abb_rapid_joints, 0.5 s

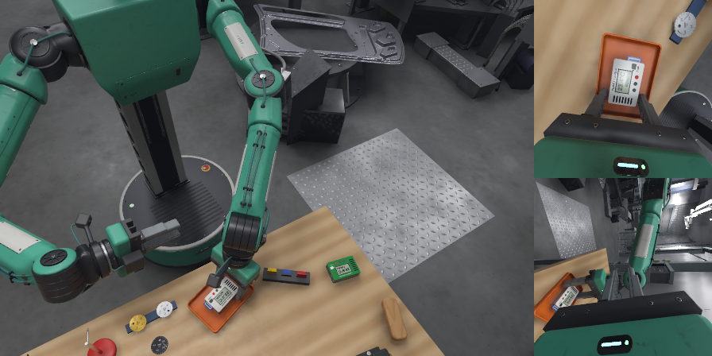R joints 53 49 -45 87 135 -68 17, 639 -198 225, 1 97 -22, -6 22 97, 18. L joints 84 -9 -103 37 104 -66 147, 739 -134 24, 5 -24 -97, -97 -23 0, 57. Torso joints 637. Camera 1021 -269 854, -48 39 -79, 60 80 4
T_ROB_R: MoveAbsJ [53.5,48.7,-44.6,87.3,135.0,-68.2,17.2], vmax, fine, tool0;
T_ROB_R: g_MoveTo 18.0;
T_ROB_L: MoveAbsJ [84.3,-9.2,-103.0,37.5,103.9,-66.1,147.5], vmax, fine, tool0;
T_ROB_L: g_MoveTo 57.0;
Set_torso [637.0];

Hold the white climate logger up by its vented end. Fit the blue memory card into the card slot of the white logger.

T_ROB_L: MoveAbsJ [85.9,-7.7,-102.4,40.5,103.7,-66.9,149.3], vmax, fine, tool0;
